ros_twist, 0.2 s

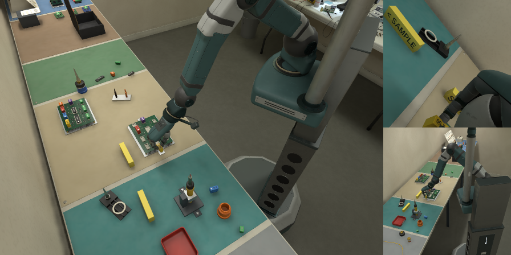R 367 461 71, 11 -5 -99, 43 90 0, 0, tips 15 36 124, 16 57 125, 7 45 63. Base. Camera -47 902 849, 35 -57 -75, -85 -53 1

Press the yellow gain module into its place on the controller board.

twist: {linear: {x: 0.199, y: 0.013, z: 0.011}, angular: {x: -0.02, y: 0.01, z: -0.30}}
gripper: {position: 0.000}
thumb: {thumb_x: 0.000, thumb_y: 0.000, thumb_z: 0.000}
index: {index_x: 0.000, index_y: 0.000, index_z: 0.000}
middle: {middle_x: 0.000, middle_y: 0.000, middle_z: 0.000}
cmd_vel: {linear: {x: 0.000, y: 0.000}, angular: {z: 0.00}}
